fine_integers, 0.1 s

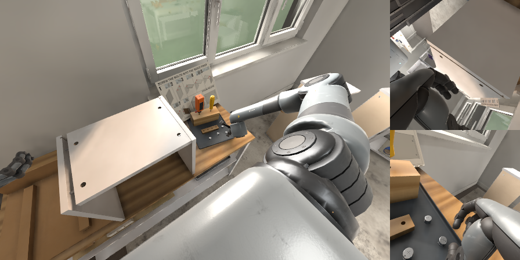R 432 -515 789, 23 9 -97, 34 -94 0, 13, tips 17 26 108, 26 67 109, 6 44 75, -13 40 67. L 495 274 1208, 73 -68 -7, 62 62 48, 64, tips 17 -7 124, 27 -87 125, 6 -87 124, -16 -87 121. Base. Head -33 54. Camera 112 -39 1519, 50 -32 -80, -54 -84 0
43168,-51463,78919,-30248,-5293,-3776,1328,1736,2573,10809,2580,6713,10905,560,4387,7489,-1310,4019,6670,49539,27408,120774,9617,13397,-1900,6409,1707,-666,12394,2723,-8713,12494,560,-8738,12448,-1620,-8729,12110,0,0,0,-5678,9339

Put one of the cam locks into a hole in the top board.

44115,-51150,78001,-30239,-5287,-3784,1317,1739,2562,10811,2560,6680,10926,560,4383,7423,-1312,4018,6681,49557,27402,120768,9618,13399,-1900,6407,1714,-632,12393,2706,-8735,12493,560,-8692,12449,-1663,-8704,12110,15,0,-1,-5674,9338
